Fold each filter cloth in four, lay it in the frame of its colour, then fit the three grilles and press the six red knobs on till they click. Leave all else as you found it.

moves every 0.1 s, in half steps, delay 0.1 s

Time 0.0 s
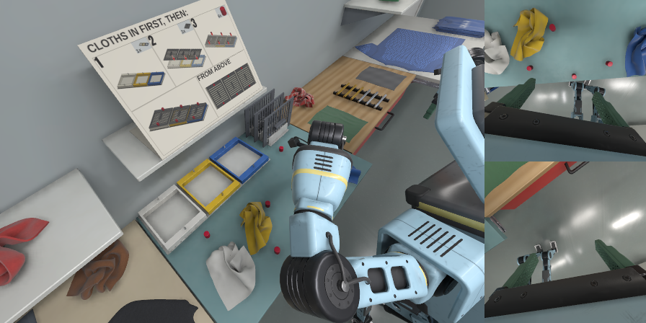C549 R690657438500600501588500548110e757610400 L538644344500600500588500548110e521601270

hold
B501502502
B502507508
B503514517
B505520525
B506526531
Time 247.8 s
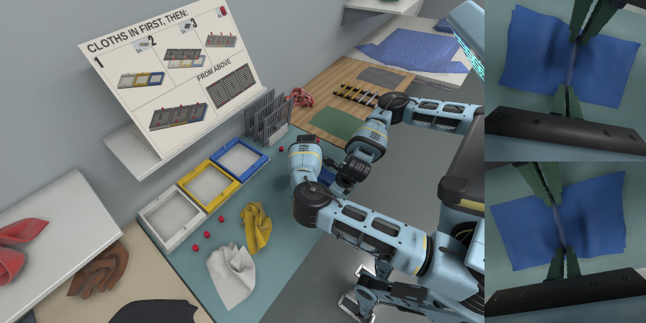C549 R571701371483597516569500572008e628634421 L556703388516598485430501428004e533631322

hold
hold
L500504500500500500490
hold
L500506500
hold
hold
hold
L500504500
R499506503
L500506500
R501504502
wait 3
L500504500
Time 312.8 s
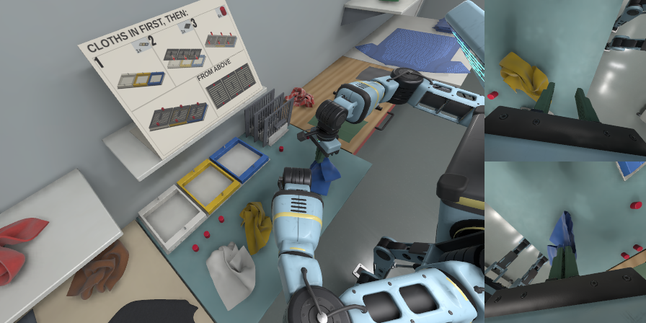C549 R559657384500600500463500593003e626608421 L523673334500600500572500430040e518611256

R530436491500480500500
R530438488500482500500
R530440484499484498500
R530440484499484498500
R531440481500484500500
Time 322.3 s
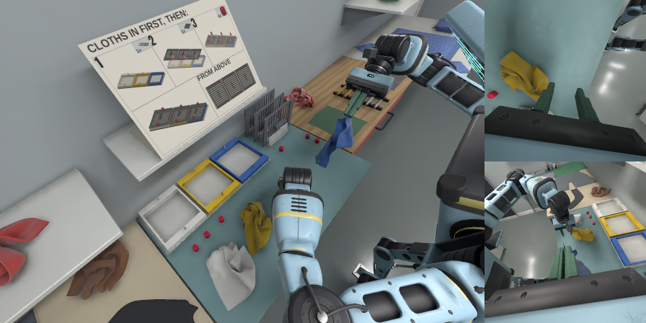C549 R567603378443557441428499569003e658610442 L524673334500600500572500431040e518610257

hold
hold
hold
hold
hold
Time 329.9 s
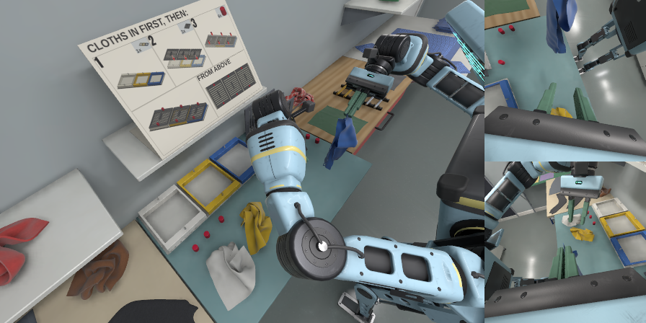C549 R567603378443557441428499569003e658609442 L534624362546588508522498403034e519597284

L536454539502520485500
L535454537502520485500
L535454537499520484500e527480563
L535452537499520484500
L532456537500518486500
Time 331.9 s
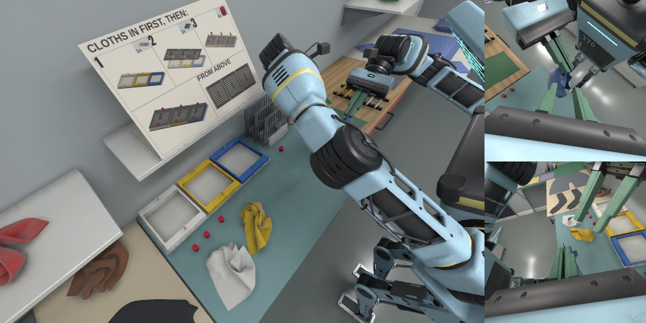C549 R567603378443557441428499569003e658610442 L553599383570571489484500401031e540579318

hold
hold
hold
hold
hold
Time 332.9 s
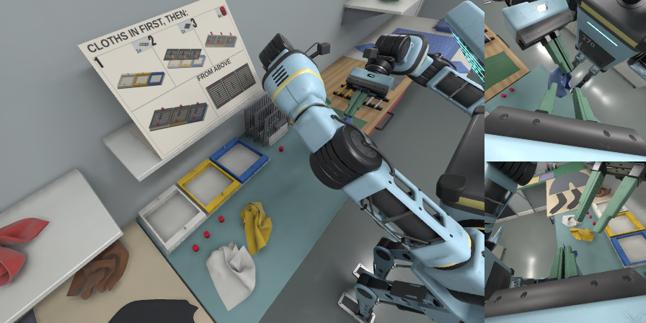C549 R567603378443557441428499569003e658610442 L553599383570571489485500401031e540579318

L501504502
L504508502
L508512502500502500500
L513518499500502500497e486512492
L515522498e481516488
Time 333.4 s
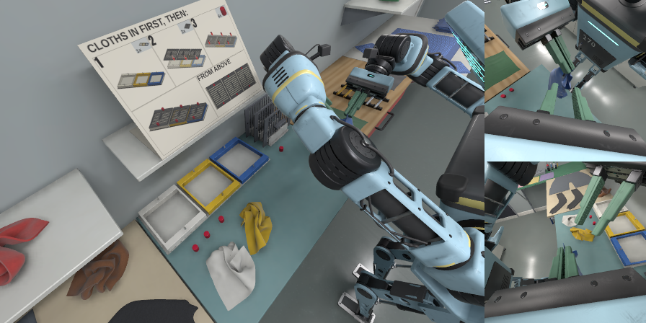C549 R567603378443557441428499569003e658609442 L555601383570571488484500401025e538581317

L514522500e485516491
L514520500e488514491
L516520499e486514490
L518520498e486514490
L518520498e488514491
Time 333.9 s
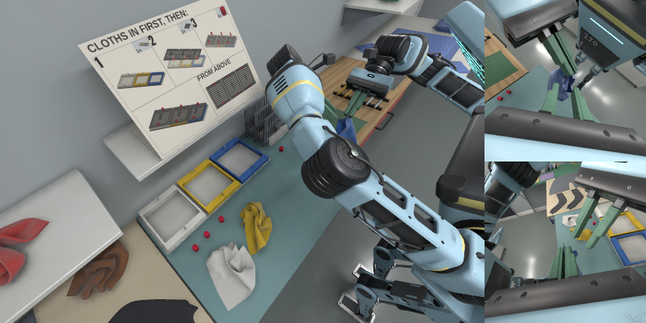C549 R567603378443557441428499569003e658609442 L559607383570571488484500401025e534585315

L518520498e489514493
L517518497e489514493
L512512497e491510494
L508510497e492514495
L504504500
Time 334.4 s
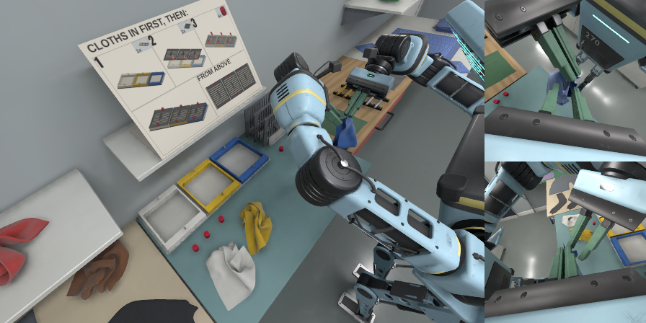C549 R567603378443557441428499569003e658609442 L563611382570571488484500401025e532587313

L503502501
hold
hold
hold
L498500501500500500490
hold
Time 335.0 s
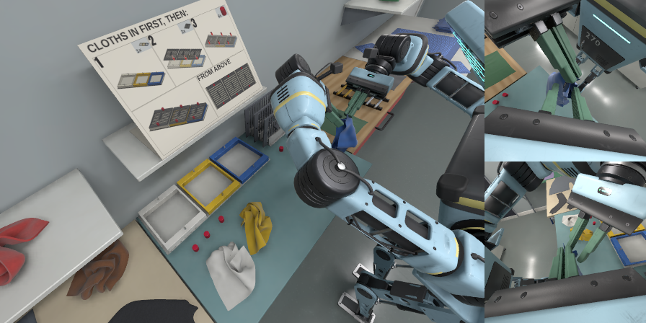C549 R567603378443557441428499569003e658610442 L564612382570571488484500401025e531589313

hold
hold
L502500499500500500494
hold
L500500500500500500497
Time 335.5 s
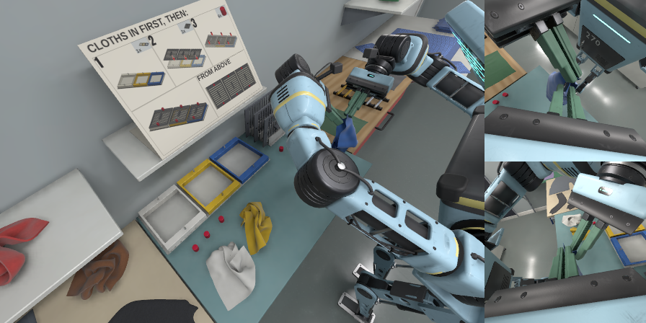C549 R567603378443557441428499569003e658610442 L564612382570571488484500401009e531589313

hold
L500500500500500500495
hold
hold
hold
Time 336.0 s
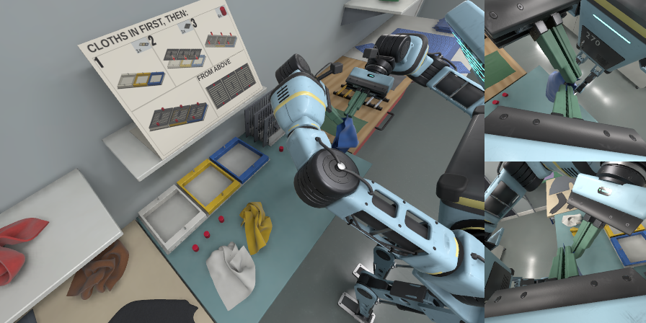C549 R567603378443557441428499569003e658610442 L564612382570571488484500401002e531589313

hold
hold
hold
hold
L496500498500498500500
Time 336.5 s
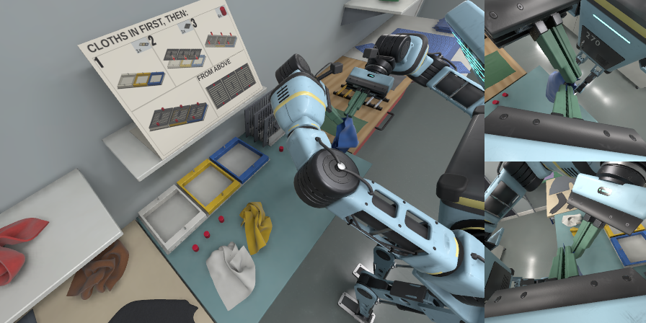C549 R567603378443557441428499569003e658610442 L564612382570571488484500401002e531589313

L495500496501496502500
L492500495499496503500
L491500494499496503500
L490500492500494500500
L492500491500494500500
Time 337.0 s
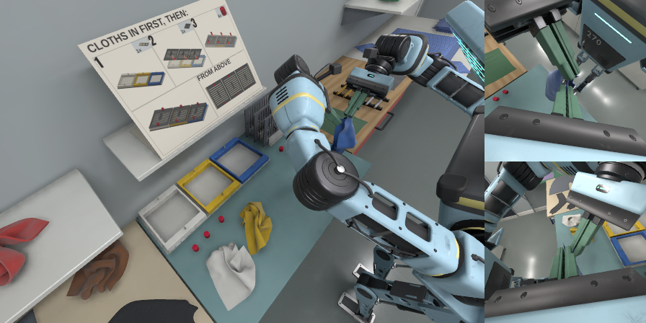C549 R567603378443557441428499569003e658610442 L562612381569572490487500401002e530588311

L493500493501496502500
L493500493501496502500
L491500494499494503500
L491500494499494503500
L491500494
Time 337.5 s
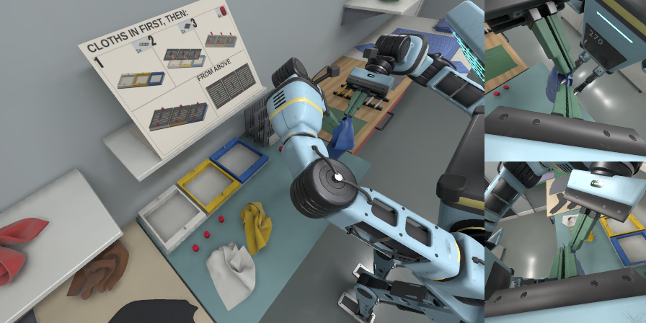C549 R567603378443557441428499569003e658610442 L560612379569572494492500400002e528588307

L491500494500496500500
L491500494500494500500
L491500494501494502500
L493500493499494503500
L493500493499494503500
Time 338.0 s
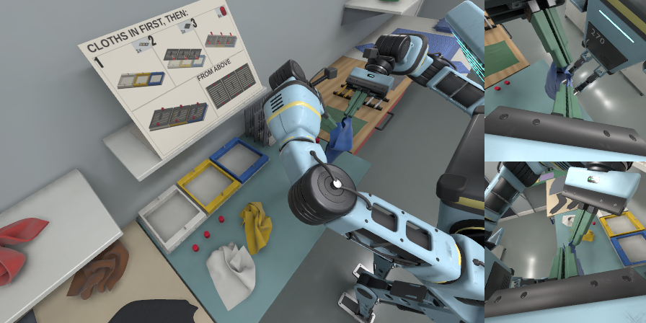C549 R567603378443557441428499569003e658610442 L557612377568573498496500400002e527588303

L490500492
L491500494500496500500e498494482
L491500494500494500500
L494500494501496502500
hold
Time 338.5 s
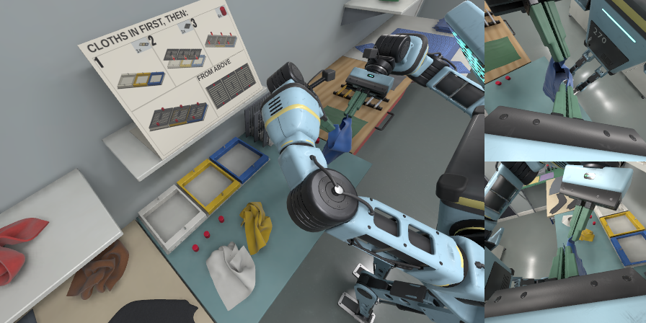C549 R567603378443557441428499569003e658610442 L555612375567574501502500400002e526587299

hold
hold
hold
hold
hold
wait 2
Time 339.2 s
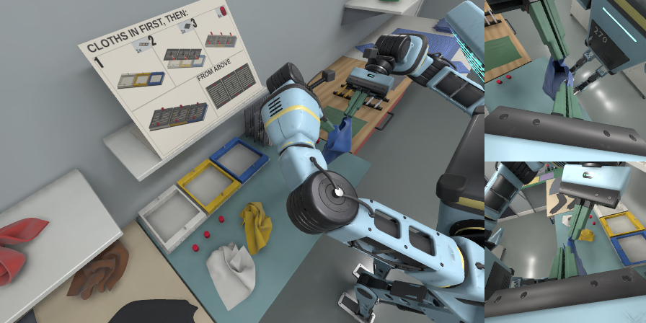C549 R567603378443557441428499569003e658610442 L555612375567574501502500400002e526587299

hold
hold
hold
R501502502502500499500 L499500498498498501500
R505504504 L500500496498492501500
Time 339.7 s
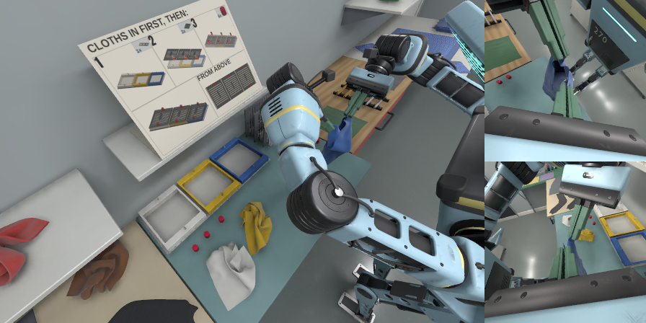C549 R567603378443557441428499569003e658610442 L555612375567574501502500400002e526587299

R511504507502500496500 L501500490499488503500
R518508510506500494500 L499502484499482506500
R524510511507500493500 L499504479498478508500e486508455
R527514514508500490500 L499504475498474508500
R528514515510500489500 L499502475498472508500
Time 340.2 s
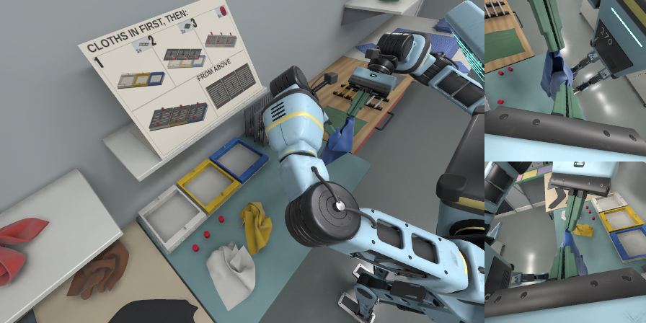C549 R571605380445562444428499570003e660609443 L555612372563577509515499401002e524587291

R528514515510498489500 L499502475498470508500
R528514515509498492500 L497504473496470509500
R528516515509500492500 L497504473496472509500
R530516514510500489500 L499504472497472507500
R531516509510500489500e521484503 L503508470495474508500
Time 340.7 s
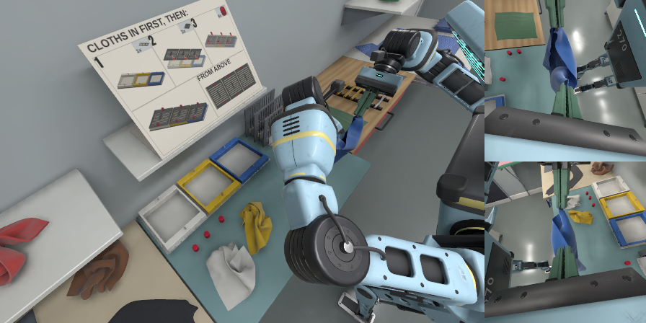C549 R579610385451572450428500569003e666607445 L554613364551583524543499410002e522586274

R531516504511500491500e518486503 L506512468495476508500
R532518499511500491500e514492503 L509512466495480508500e500506462
R533520496510500489500e514496503 L508514464494482509500
R532520494510500489500e513490501 L510518463494482509500
R532520494510498489500 L513518464494484509500
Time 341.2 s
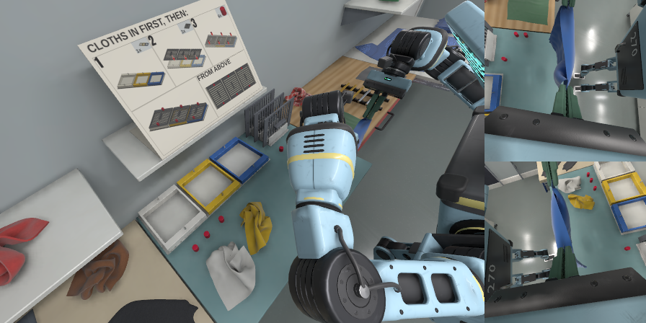C549 R588615385458580457428500570003e670604445 L556616355539587530561499421002e523586263

R534520493508500490500 L511516465495484508500e502510468
R529516494509500492500 L509514469494486506500e499514475
R521514496507500493500 L507512474494488506500e498512482
R515510498506500494500 L506508482496492505500
R510506501 L501506490497496502500
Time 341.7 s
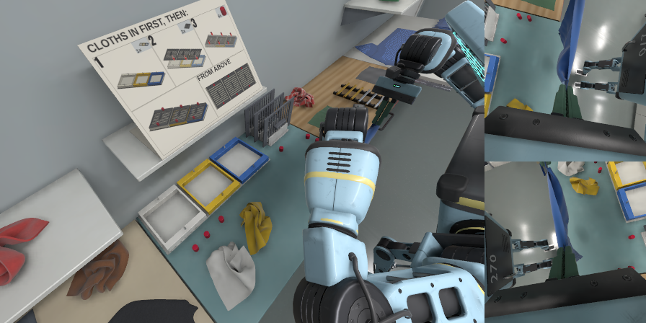C549 R595619384464586463428500570003e672603445 L559620347530590531571500430002e523588257

R506502501 L499502494498498501500
L498500497
hold
hold
R502500503
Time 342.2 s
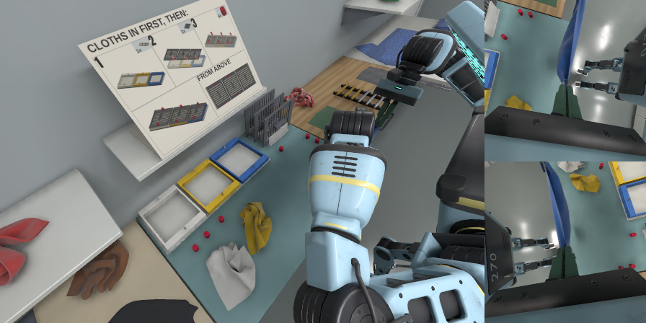C549 R596620383465586464428500570003e672603445 L560621346529591531572500431002e523589256

hold
hold
hold
hold
hold
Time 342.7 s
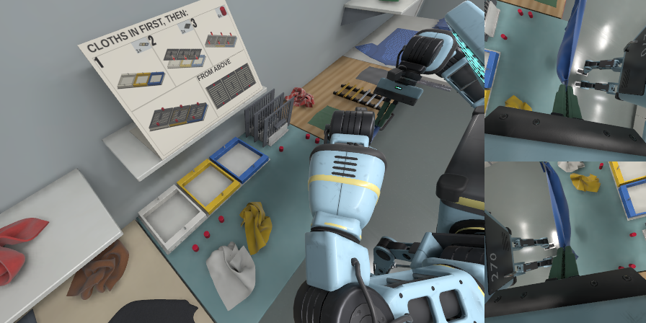C549 R596620383465586464428500570003e672603445 L560621346529591531572500431002e523589256

hold
hold
hold
hold
hold
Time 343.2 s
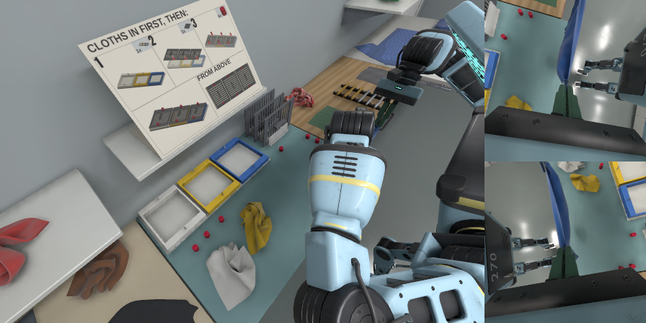C549 R596620383465586464428500570003e672603445 L560621346529591531572500431002e523589256

hold
hold
hold
hold
R503500501 L498500497
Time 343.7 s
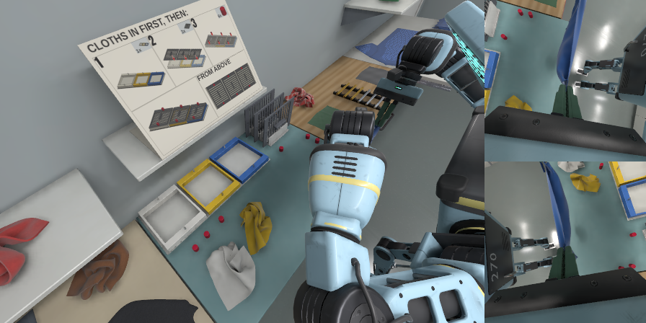C549 R596620383465586464428500570003e672603445 L560621346529591531572500431002e523589256

R504502500 L501500494
R510504494 L507504489
R519508486501498497500 L514508482
R530514477 L524514474
R537518468 L533518465
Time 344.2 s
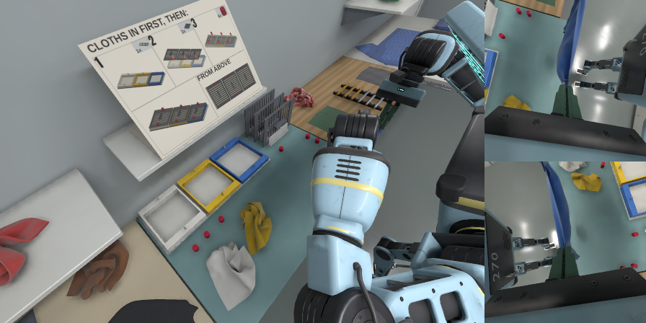C549 R599621381465587464428500569003e674603446 L562622343529591531572500431002e523590254

R541520463 L537520461
R541524463 L538524460
R537530468 L534530464
R529536475501500497500 L527536471
R520546483e508514505 L516546481
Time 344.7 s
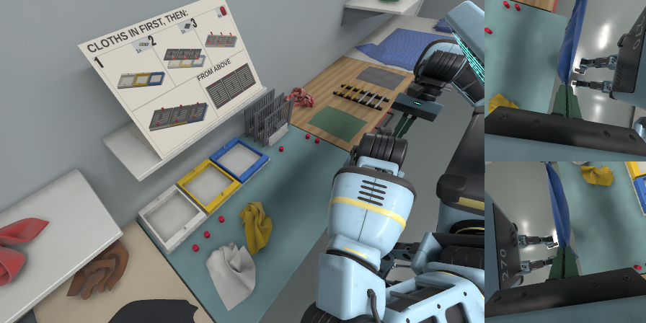C549 R608627372465587464428500569003e676604446 L572628334529591531572500431002e524593248

R514556492e509520504 L509556488
R508560497e510526505 L502558496
R504558500 L499542498498502501500
R503536501
R503514501
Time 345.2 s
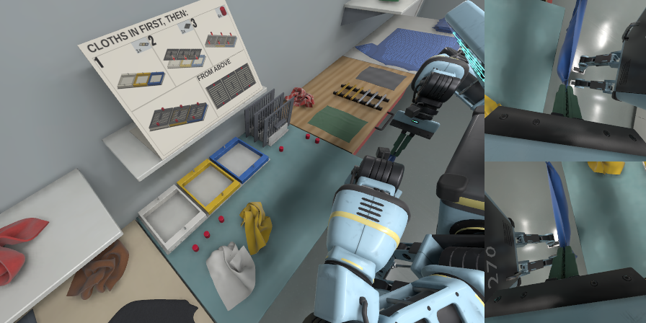C549 R611641369466587464428501569003e677610447 L574641332530591530572500430002e523598247

L497500499
hold
hold
hold
hold
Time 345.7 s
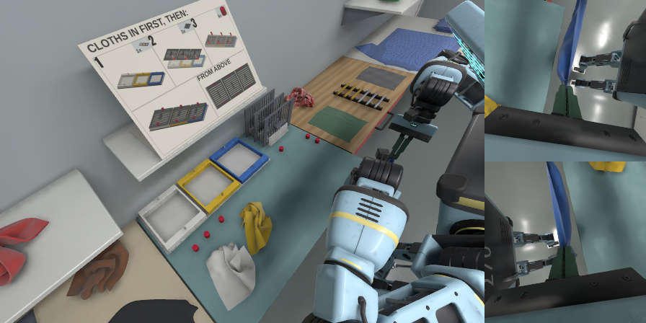C549 R611643369466587464428501569003e677611447 L574642332530591530572500430002e523598247

hold
hold
hold
hold
hold
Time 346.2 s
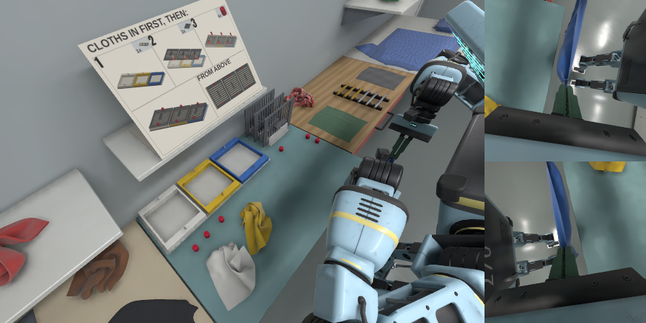C549 R611643369466587464428501569003e677611447 L574642332530591530572500430002e523598247

hold
hold
hold
hold
hold
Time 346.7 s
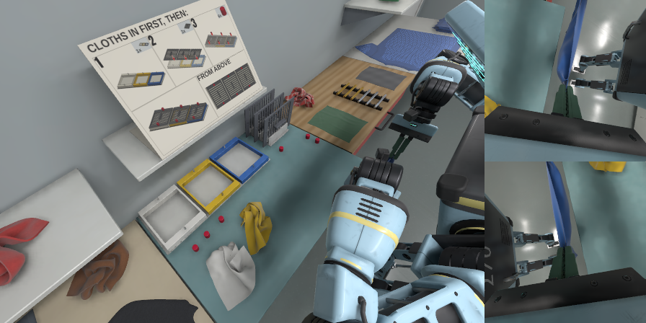C549 R611643369466587464428501569003e677611447 L574642332530591530572500430002e523598247

hold
hold
R499502503 L497504499497500499500
R498510504501500497500 L497512499
R498518504499500494500 L496520500494502499500
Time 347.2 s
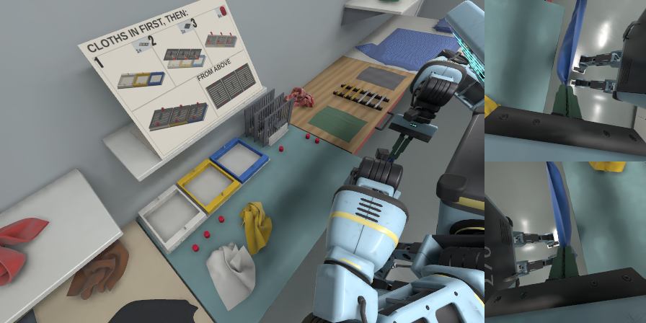C549 R611643369466587464428500569003e677611447 L574642332530591530572499430002e523598247

R494528506495500492500 L495532503491502496500
R494536509495500492500 L494544506488500496500
R492544510495500489500 L491550508488500496500
R487546510495500489500 L489552509488500496500
R485548514496500490500 L486552511491500496500
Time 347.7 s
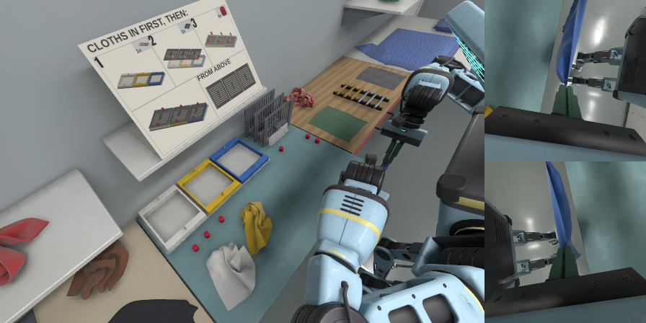C549 R609653370473588460428510569003e676619447 L573653334534592522571490431002e520602253

R483548518499500494500 L482552516492500498500
R479548523500500496500 L478550521
R475548525 L473550524496502500500
R472548527501500497500e496520498 L471548525
R473550529e496518498 L471550525
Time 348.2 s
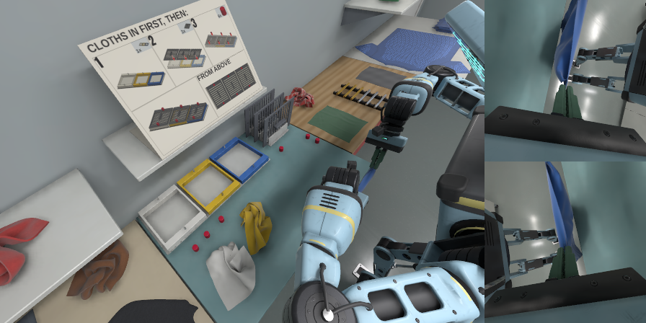C549 R604664375477588458429514569003e675625447 L569665338535592517571485431002e518607258

R473550529503500498500 L469548526499500503500
R473550529 L470548528498500504500
R471546530 L470546528e495510529
R471546532502500499500 L469546529
R469540533 L465538531497500502500
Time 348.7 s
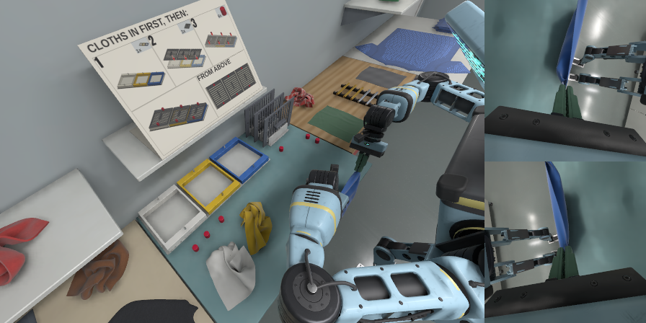C549 R596677382478589459429514569003e673631446 L561679345534593515571485431002e517611266

R466534536503500498500 L463532532
R464528537502500496500 L462528533
R464526537 L460526534497500499500
R462524538501500497500e477502493 L461524536496502500500e501506539
R462522540501500497500 L461522536e501504539
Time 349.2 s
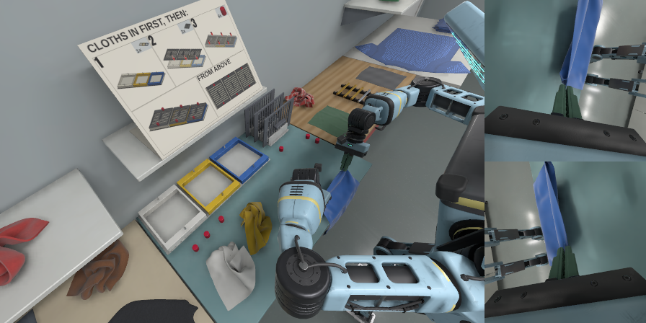C549 R587686391480589460429515569003e668635444 L552687354534593514571484431002e516615274

R462522540501500497500 L459522537497500502500
R464524537500500496500 L460524534496500500500
R464518537 L461518536497500499500
R466516536501500497500 L463516535496500498500
R467514535500500496500 L463514532494500499500
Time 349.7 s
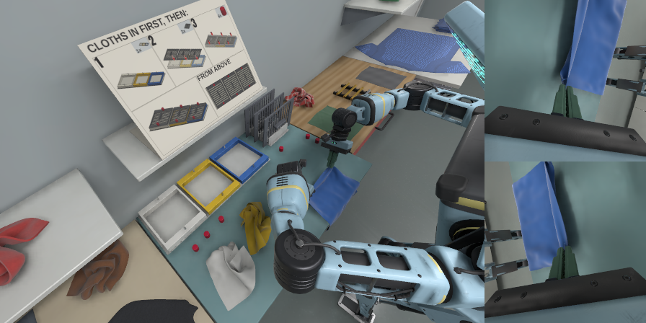C549 R576692402483590459429518568003e659637441 L541693365534593510571482432002e517619286

R469512533499500494500 L467512530494502499500
R469512533499500494500 L467510530496502498500e509506541
R468510532499500494500 L469510529495500496500
R470508531497500495500 L469508529494500499500
R471510530498500497500 L469508529494500499500
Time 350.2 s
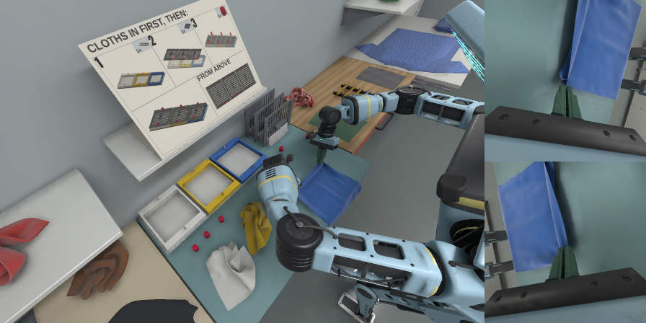C549 R568694409488590457430523568003e652638437 L533696372537593506570477432002e519621295

R473508529498500497500 L470508528494500499500
R475508528500500496500 L473508524494502499500
R476506526500500496500 L474506523496502498500
R479506523500500496500 L478506521497500499500
R479506523500500496500 L478506518496500500500
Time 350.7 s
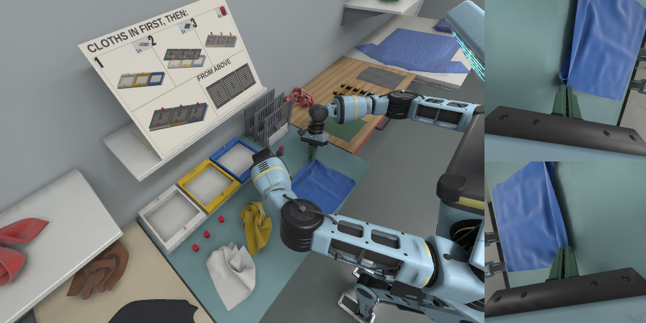C549 R560697417491589455431527567003e640638430 L525698380539592502569472433002e524626308

R479504523 L477504519496500500500
R480504522501498497500 L478504521496500500500
R483506518500498496500 L481506519496502500500
R485504514 L485504514
R490502511 L489502509498500501500
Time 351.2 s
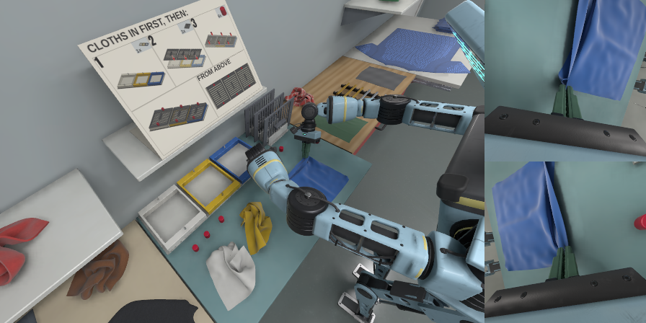C549 R555698422495588453431531566003e629637421 L520700385540592498568469434002e530629319

R495500508 L493500504
hold
hold
R500500500500500500514 L499500498500500500514
hold
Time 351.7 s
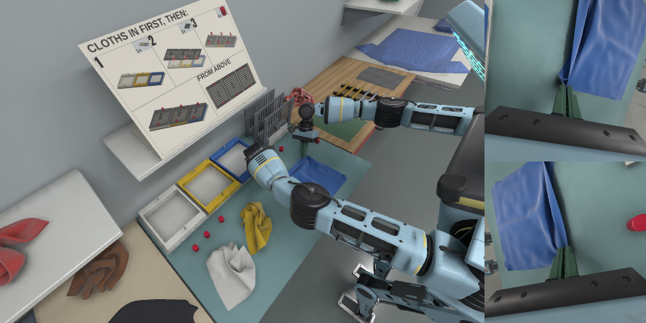C549 R554698423495588454431530566003e627637419 L519700386539592498568469434002e531630321

R500500500
L501500502
hold
hold
hold
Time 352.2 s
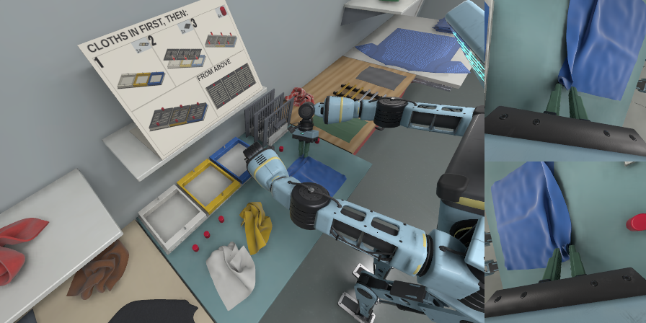C549 R554698423495588454431531566017e627637419 L519700386539592498568469434016e531630321

hold
R500498500 L498498501
R499494503501500502500 L496494500501500502500
R501490506504500502500 L496490500502500503503
R501486509505500504500 L491484501506500506500
R499482510506502506504 L488478500507500507500e483474480
R503476508509500506500e531482535 L489474497505500508500
